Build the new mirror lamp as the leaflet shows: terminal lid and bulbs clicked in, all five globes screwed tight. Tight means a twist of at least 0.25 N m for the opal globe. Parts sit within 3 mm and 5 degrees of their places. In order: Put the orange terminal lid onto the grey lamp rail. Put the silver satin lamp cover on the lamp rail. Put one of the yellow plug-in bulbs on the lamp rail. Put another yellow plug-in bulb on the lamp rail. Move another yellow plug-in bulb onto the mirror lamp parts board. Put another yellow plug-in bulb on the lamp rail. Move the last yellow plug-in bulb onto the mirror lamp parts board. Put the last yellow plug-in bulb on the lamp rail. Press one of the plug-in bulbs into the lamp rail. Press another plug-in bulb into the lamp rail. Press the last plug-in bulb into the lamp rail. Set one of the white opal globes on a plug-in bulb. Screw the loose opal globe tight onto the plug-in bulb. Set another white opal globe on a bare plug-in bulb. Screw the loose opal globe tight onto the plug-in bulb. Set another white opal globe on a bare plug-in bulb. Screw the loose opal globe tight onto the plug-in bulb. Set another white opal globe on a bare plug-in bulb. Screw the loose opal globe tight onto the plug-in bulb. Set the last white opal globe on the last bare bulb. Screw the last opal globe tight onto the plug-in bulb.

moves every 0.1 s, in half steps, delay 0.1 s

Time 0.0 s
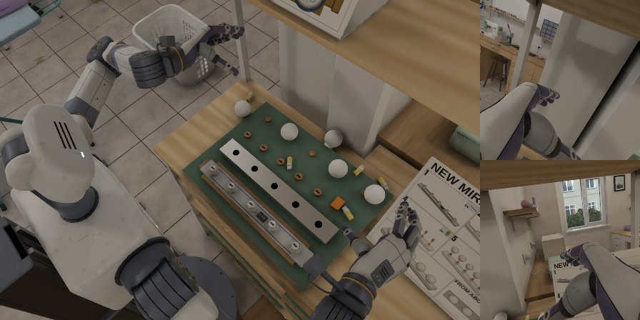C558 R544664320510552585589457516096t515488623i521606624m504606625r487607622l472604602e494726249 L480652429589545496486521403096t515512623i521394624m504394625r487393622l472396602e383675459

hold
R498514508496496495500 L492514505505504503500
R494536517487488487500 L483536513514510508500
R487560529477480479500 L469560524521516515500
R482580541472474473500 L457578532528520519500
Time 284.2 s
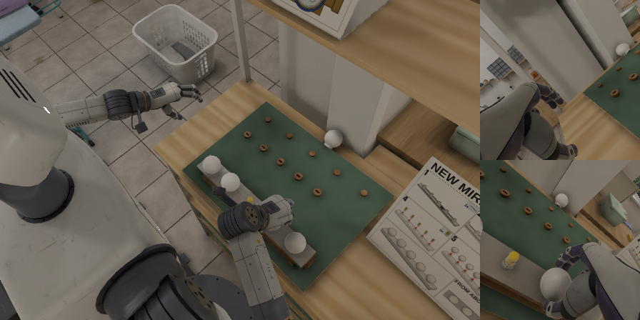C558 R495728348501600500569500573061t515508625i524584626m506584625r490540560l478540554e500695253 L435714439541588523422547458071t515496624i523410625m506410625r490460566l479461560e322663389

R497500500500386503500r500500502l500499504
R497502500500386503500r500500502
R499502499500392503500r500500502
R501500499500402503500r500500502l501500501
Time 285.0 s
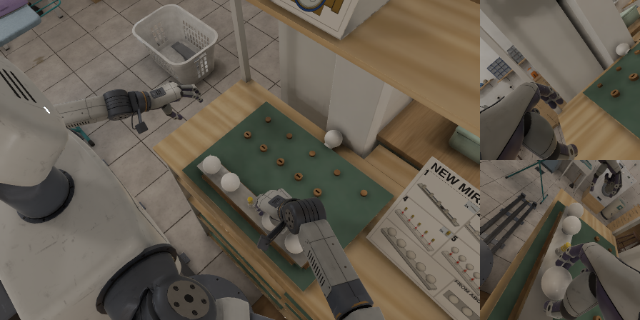C558 R495728348501600500432501574060t515509625i524584626m506584625r490540566l479539559e534664254 L435714439541588523422547458071t515496624i523410625m506410625r490460566l479461560e322663389

R497500500499390501500
R497500500499388501500
R497498500497388503500
R499498499497386503500
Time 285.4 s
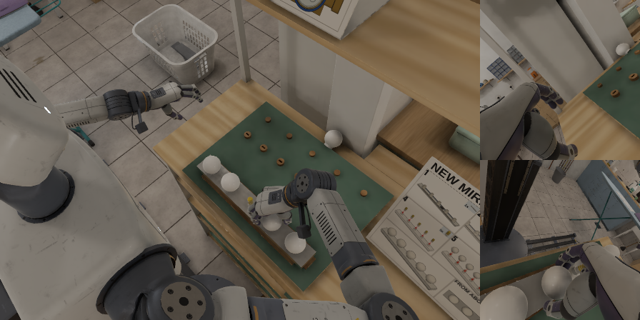C558 R494729348501600501400501505060t515509625i524584626m506584625r490540566l479539560e537662271 L435715439541588523422547458071t515496624i523410625m506410625r490460566l479461560e322663389

R499498499499386501500e488486608
R499500499497386500500e488472605
R500498497499386499500t500504500i499495500m500495500
R501498499497400500500t500511500i499488500m500488500
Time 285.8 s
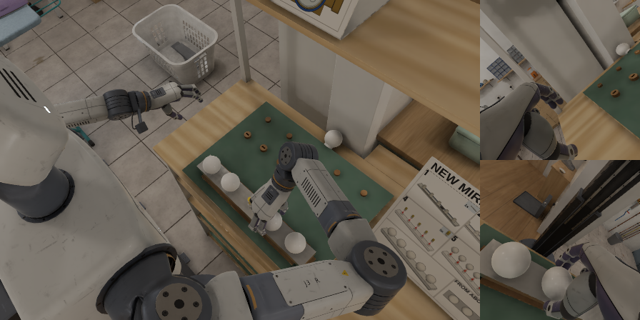C558 R494729348500600501428501431060t515509625i524584626m506584625r490540566l479539560e535659292 L435715439541588523422547458071t515496624i523410625m506410625r490460566l479461560e322663389

R501498499497420500500t500511500i500488500m500488500e485482559
R500500500497452500500t500510500i500495500m500495500
R500500500499480499500t500504499i500498499m500499499l500500499
Rt500510498i499496499m500496498r500500497l500500497
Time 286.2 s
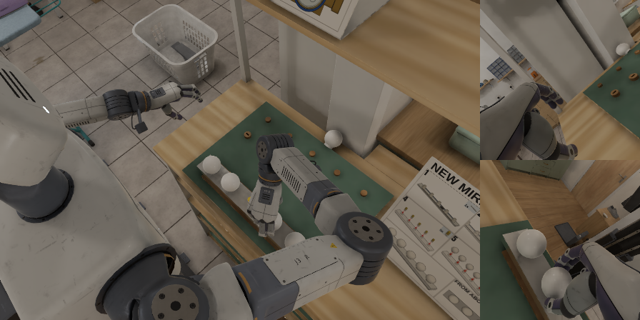C558 R494728348500600500468500405048t515514625i524577626m506577626r490540566l479539560e532656304 L435715439541588523422547458071t515496624i523410625m506410625r490460566l479461560e322663389

R501500499t501516497i499492498m500492497
Ri499492499r500500497l501500497
Rt501517498i499490499m500491498r500500497l501501498
R500498500500514500500r500500497l501501498
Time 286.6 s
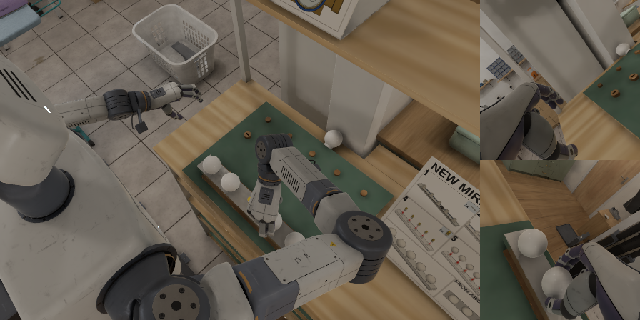C558 R494728348500600500469500405047t515515624i524577625m506577625r490540563l479539557e532656305 L435715439541588523422547458071t515496624i523410625m506410625r490460566l479461560e322663389

R500498500500540500500r500500497l500500498
R500500500500570500500r500500497l500500498
R500500500500594500500
R499500501500608500500r500501497l500501498e521512417
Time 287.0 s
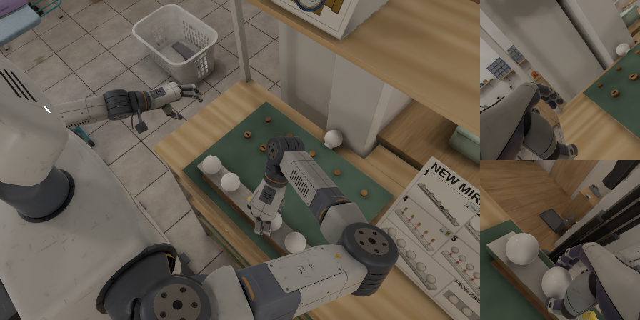C558 R494728348501600500437500422047t514515624i524576626m507577625r490540559l479540554e534658300 L435715439541588522422547458071t515496624i523410625m506410625r490460566l479461560e322663389

R499500501501610501500
R499500501501612501500
R501500501501612501500r499501499l500501499
R501500501501610499500e508498399
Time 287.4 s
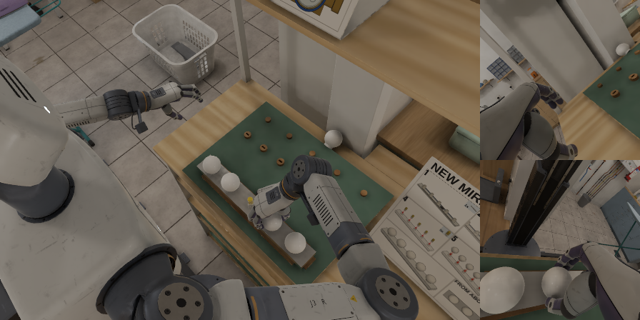C558 R494729348500600499400500493047t514515624i524576626m507576625r490541557l479541552e537661281 L435714439541588523422547458071t515496624i523410625m506410625r490460566l479461560e322663389

R501500501501612499500
R501500501503610500500t503517497r500502499l500500499
R500500503503606500500e470532411
R500500503503602500500e441568417
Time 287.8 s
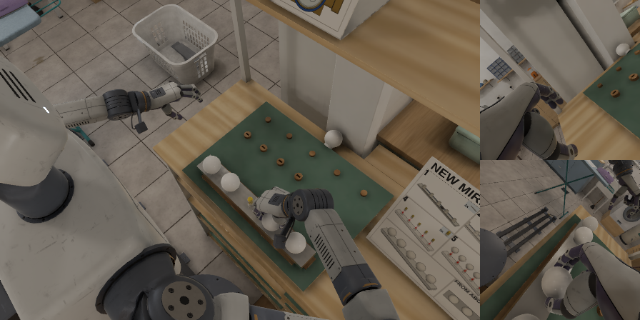C558 R494729348500600499425501567046t515515624i524576626m507576625r490543556l478542551e537661261 L435714439541588522422547458071t515496624i523410625m506410625r490460566l479461560e322663389

R501500501500600500500e431574430
R503500500500598500500
R501500501500604497500
R500500500500608497500
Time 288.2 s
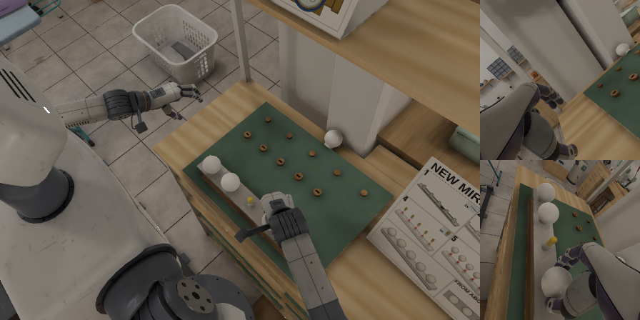C558 R495729349499600499488500599046t516515624i524576626m507576625r490543556l478542551e525674247 L435714439541588522422547458071t515496624i523410625m506410625r490460566l479461560e322663389

R500500500500612497500
R501500501500612497500
R503500500500614497500t501517497
R501500499499612499500e385572571
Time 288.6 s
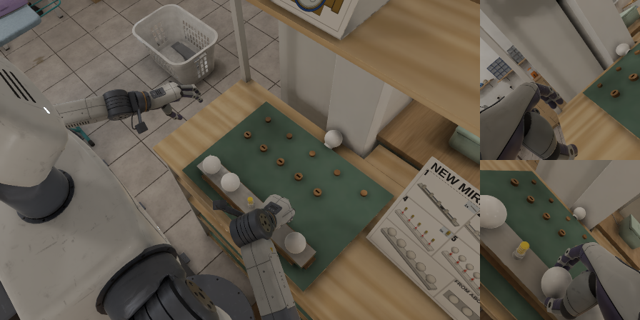C558 R495729348499600501563500577046t516514624i524576626m507576625r490543556l478542551e504691248 L435714439541588523422547458071t515496624i523410625m506410625r490460566l479461560e322663389

R500498500497598497500
R500498500497578497500t500513499i499494499m500495499
R500498500499548499500t500505500i500498500m500498500
R500498500499516499500t501499500i500501500m500501500
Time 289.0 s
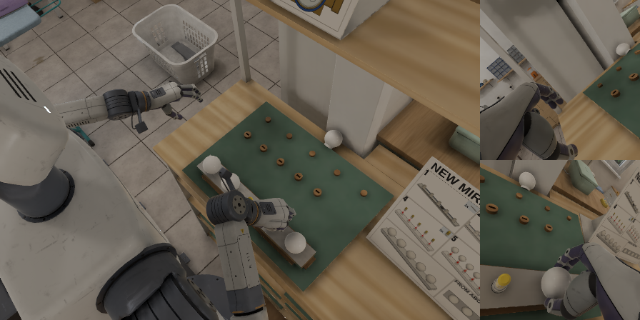C558 R495729348500600501596500528047t515514624i524576626m507576625r490543556l478542551e484703261 L435715439541588522422547458071t515496624i523410625m506410625r490460566l479461560e322663389

R500500500499474499500t501497500i500504500m500503500
R500500500499438499500t501496500i500505500m500505500e563476454
R500500500499412501500t500495500i500508500m500508500r500498503l500499504
R500500503499396501500t499497500i500506500m500506500r500499503l500499503e608440431
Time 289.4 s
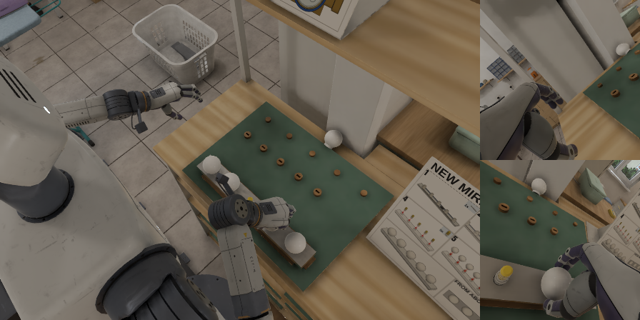C558 R495729348501600500588500547055t516510624i524580626m507580625r490543556l478542551e487702258 L435715439541588523422547458071t515496624i523410625m506410625r490460566l479461560e322663389

R497500503501388501500t499500500i500503500r500498507l501498506
R497500500501386501500r500499503l501500503
R496500499500386503500l500500503
R497498500500388503500r500500502l500500502
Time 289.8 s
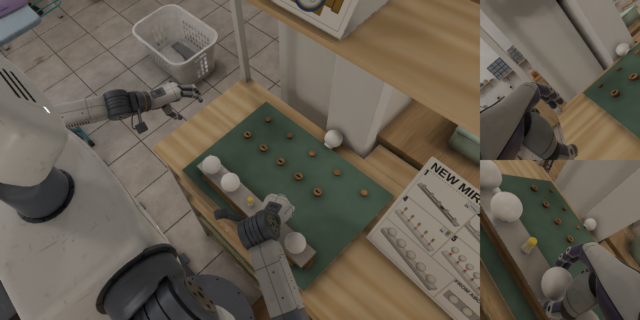C558 R495729348501600499528500596061t515509624i524584626m507584625r490541562l478540556e509688246 L435714439541588523422547458071t515496624i523410625m506410625r490460566l479461560e322663389

R500498500500394503500r500500503
R501498501500400503500
R500498500500402503500r500500502l501500501e566434552
R499498501502402504500r500500502e561432569
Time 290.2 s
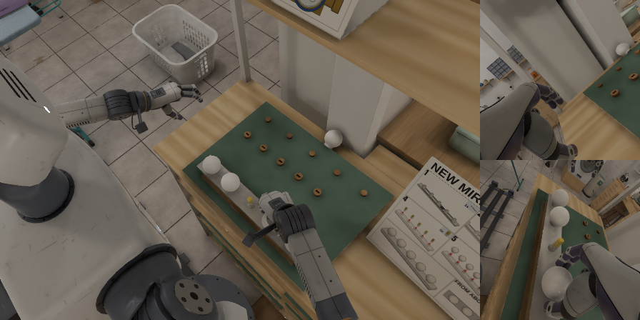C558 R494729349501600499454501589060t515509624i524584626m507584625r490541564l478540558e528671249 L435715439541588523422547458071t515496624i523410625m506410625r490460566l479461560e322663389

R500500500500400503500e546448580
R500500500500394503500r500499501l500499501
R497500500500388503500
R497498500500386503500
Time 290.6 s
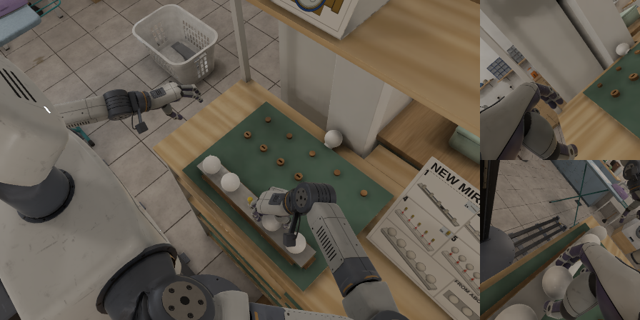C558 R494729348501600500406501534060t515509624i524584626m507584625r490540566l479539559e537661264 L435715439541588523422547458071t515496624i523410625m506410625r490460566l479461560e322663389

R497498500499388501500e495492606
R499498499499386499500
R500498500499386499500
R499500499497386500500
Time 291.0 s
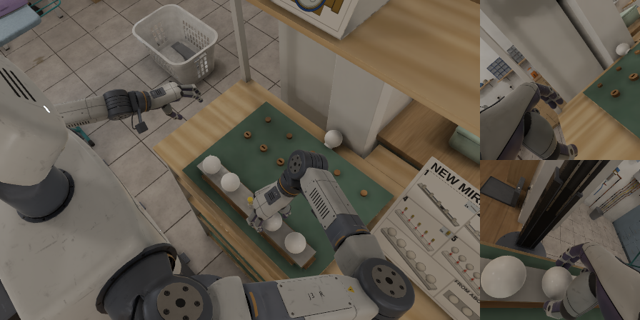C558 R494729348500600501410501456060t515509624i524584626m507584625r490540566l479539560e537660285 L435715439541588523422547458071t515496624i523410625m506410625r490460566l479461560e322663389

R500500500497394500500t500511500i500490500m500489500e480482585
R500498500499410499500t500512500i500489500m500488500
R501498499499434499500t500511500i500489500m500489500
R499498499499466501500t500502499i500503499m500501499
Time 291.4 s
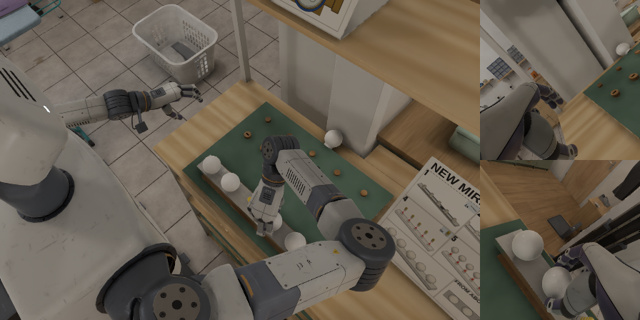C558 R494729348500600501460501408048t516514625i524577626m507577626r490540566l479539560e533657302 L435715439541588523422547458071t515496624i523410625m506410625r490460566l479461560e322663389

Rt500509498i499501499m500500498r500500498l501501498
R500500500t500516498i499498499m500497498r500500497
Ri499495500m500495499l501500497
Rt500516498i500492499m500491499r500500497l500500497
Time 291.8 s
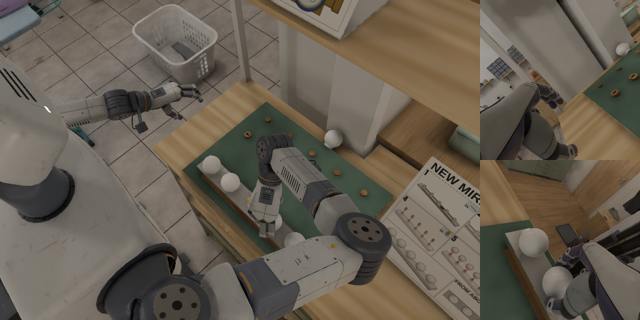C558 R495729348499600500469500405048t516516624i523578625m507578625r490540564l479540558e532657304 L435715439541588523422547458071t515496624i523410625m506410625r490460566l479461560e322663389

R499498499500514500500t499516497i500492499m500490498r500500497
R499500499501540499500r500500497l500500498
R499500499501570499500i499493499r500500497l501501498
R497500500500594500500t501517497m499491498l501501498e519512434
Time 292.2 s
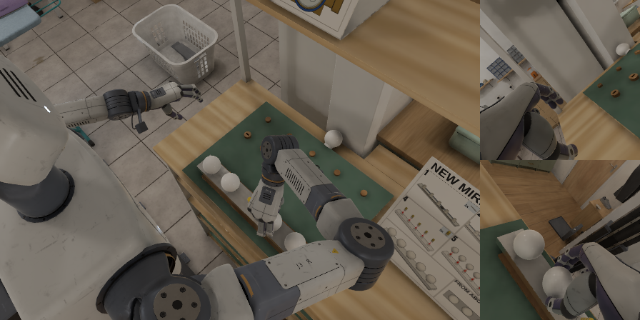C558 R494729348500600500451500413047t515516624i524577625m507578625r490540561l479539555e532658302 L435715439541588522422547458071t515496624i523410625m506410625r490460566l479461560e322663389

R497500500500608500500r500501497l500501498
R499498501500610500500
R499498501500610500500l500500498e516508401
R499500504501610499500
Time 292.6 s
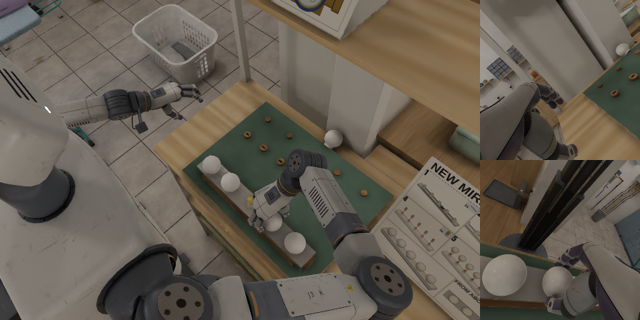C558 R494729348500600499404500472046t515515624i524577625m506577625r490540558l479541553e536661286 L435714439541588523422547458071t515496624i523410625m506410625r490460566l479461560e322663389

R499500504501612499500r499501499l500501499
R500500503503612500500
R500500503503610500500
R500498503501606501500r500501499e470530414
